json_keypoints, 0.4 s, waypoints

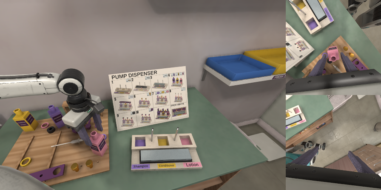R 297 -412 387, 0 0 -100, 0 -100 0, 128. L 327 347 134, 0 0 -100, -100 -10 0, 61. Base. Head 26 38. Camera 148 38 577, 71 34 -62, 44 -90 0
{"right": {"points": [297.0, -412.1, 506.7, 297.0, -337.9, 386.8, 297.1, -485.9, 386.6]}, "left": {"points": [326.6, 347.2, 253.7, 286.3, 343.4, 133.7, 367.1, 351.3, 133.7]}, "base": [0.0, 0.0, 0.000], "head": [0.453, 0.663]}

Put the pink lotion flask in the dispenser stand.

{"left": {"points": [326.7, 347.1, 221.2, 286.5, 342.6, 101.2, 367.2, 351.9, 101.3]}, "base": [0.0, -0.1, 0.000]}
